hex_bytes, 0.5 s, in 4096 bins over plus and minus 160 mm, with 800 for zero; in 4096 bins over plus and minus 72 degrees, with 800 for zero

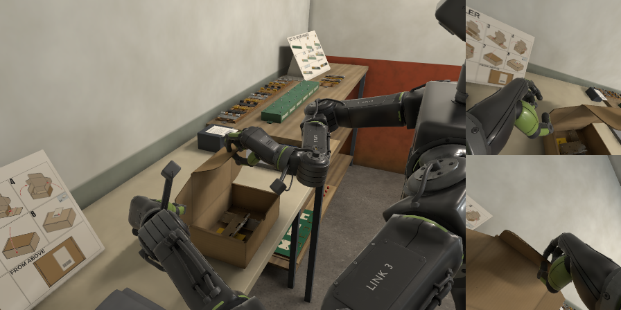R -17 395 810, -68 51 53, -46 -86 23, 0, tips 17 39 104, 19 54 108, 7 45 63, -10 43 56, -22 41 51. L -151 438 642, 30 48 83, 94 -1 -34, 17, tips 17 -24 106, 17 -69 107, 6 -43 75, -10 -40 66, -22 -39 60. Base. Camera 638, -1 44 90, 100 2 0

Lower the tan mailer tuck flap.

82B6D696763E7F884EFFF8008107F97FB80980C80080080080080080080080080080080A7F6800800800D158008008008008008008008008008008008008008008008027FF801
